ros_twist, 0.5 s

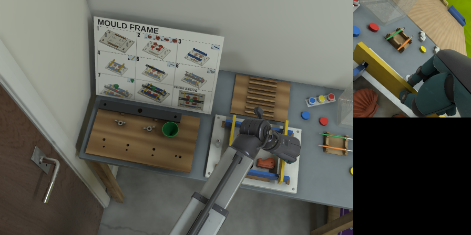R 650 -341 64, 0 -5 -100, 11 -99 5, 0, tips 22 42 122, 21 61 122, 5 29 74, -8 27 70, -17 29 63. Base. Camera 165 -93 1318, 40 8 -92, 18 -98 -1

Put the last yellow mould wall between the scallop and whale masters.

twist: {linear: {x: 0.000, y: 0.000, z: -0.044}, angular: {x: 0.00, y: 0.00, z: 0.00}}
gripper: {position: 0.000}
thumb: {thumb_x: 0.000, thumb_y: 0.000, thumb_z: 0.000}
index: {index_x: 0.000, index_y: 0.000, index_z: 0.000}
middle: {middle_x: 0.000, middle_y: 0.000, middle_z: 0.000}
ring: {ring_x: 0.000, ring_y: 0.000, ring_z: 0.000}
little: {little_x: 0.000, little_y: 0.000, little_z: 0.000}
cmd_vel: {linear: {x: 0.000, y: 0.000}, angular: {z: 0.000}}
